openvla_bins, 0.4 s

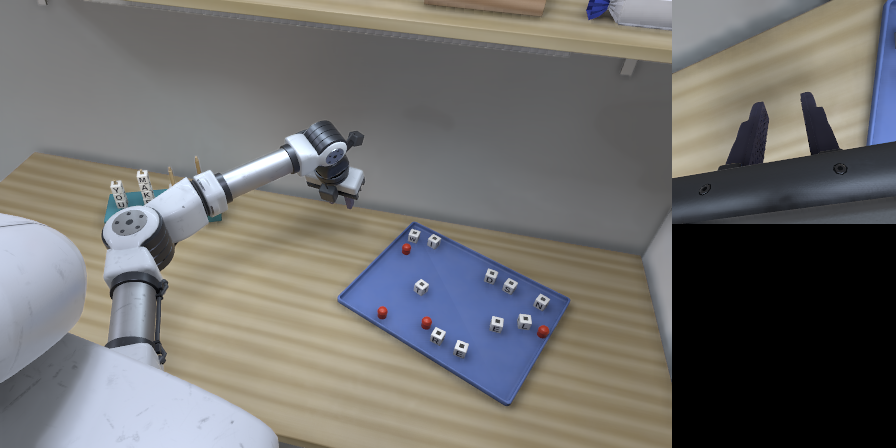R 11 -52 1174, 14 42 90, 92 28 -28, 32. Base. Camera 867, 2 -73 -68

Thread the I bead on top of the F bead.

202 152 133 129 149 149 74 128 128 128
